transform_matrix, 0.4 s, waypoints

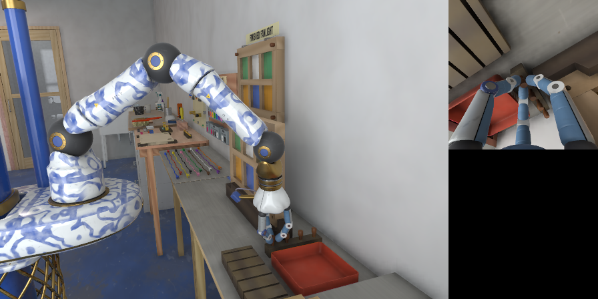R 550 -237 855, 9 12 -99, 86 49 14, 11, tips 0 -13 148, 12 7 148, -11 7 148. Base. Camera 231 -914 1263, 27 94 -22, 96 -29 -4
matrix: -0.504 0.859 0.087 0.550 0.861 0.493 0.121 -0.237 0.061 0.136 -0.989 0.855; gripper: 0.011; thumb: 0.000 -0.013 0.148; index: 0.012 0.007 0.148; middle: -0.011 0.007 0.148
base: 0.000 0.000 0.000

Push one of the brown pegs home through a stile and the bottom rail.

matrix: -0.504 0.860 0.087 0.550 0.863 0.495 0.105 -0.237 0.047 0.128 -0.991 0.853; gripper: 0.000; thumb: 0.000 0.003 0.139; index: -0.005 -0.003 0.136; middle: 0.006 -0.004 0.135
